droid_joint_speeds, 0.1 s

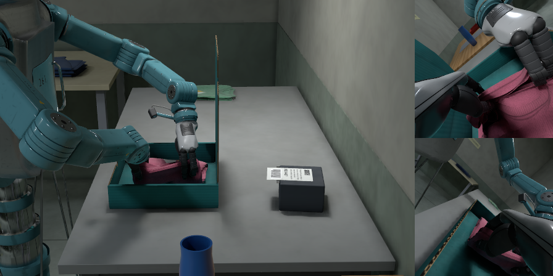R joints 61 45 -93 107 95 -21 -45, 369 -37 43, 4 32 -95, 10 94 33, 1, tips 15 41 123, 21 57 125, 4 58 126. L joints 68 16 -83 75 78 -47 -24, 492 -31 43, 0 0 -100, -23 97 0, 0, tips 20 -39 125, 22 -55 126, 3 -50 123. Torso joints 331. Base. Camera 533 -1470 681, 1 94 -35, 100 -2 -1

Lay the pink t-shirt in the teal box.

[0.15, -0.04, -0.12, 0.04, -0.39, -0.10, 0.49, 1.00, -0.015, -0.160, 0.065, 0.005, 0.117, 0.040, -0.004, 0.070, 0.025, -0.09, 0.05, 0.06, 0.03, 0.03, 0.16, -0.13, 1.00, -0.021, 0.170, 0.070, 0.009, -0.121, 0.045, -0.003, -0.076, 0.025, 0.000, 0.000, 0.000, 0.00]
